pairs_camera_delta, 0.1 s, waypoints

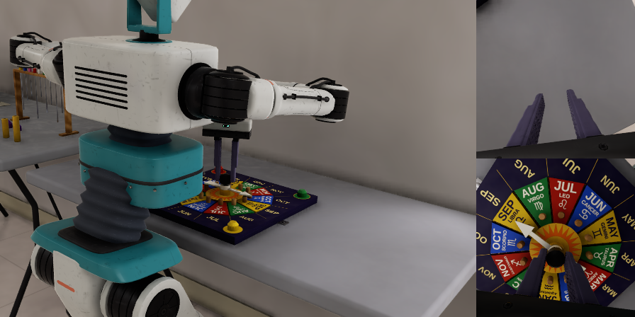R -35 51 1524, -4 95 29, -99 -8 11, 31. L -356 -74 1784, -4 96 29, -88 10 -47, 40. Base. Camera 573, 4 -96 -29

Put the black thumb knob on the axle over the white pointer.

R: position x=+0 y=-1 z=+0 rotation rx=-1.2 ry=+24.9 rz=+7.7 grip=-30 | L: rotation rx=-0.3 ry=-0.5 rz=-0.5 | base forward=+0 left=+0 turn_left=+0.0
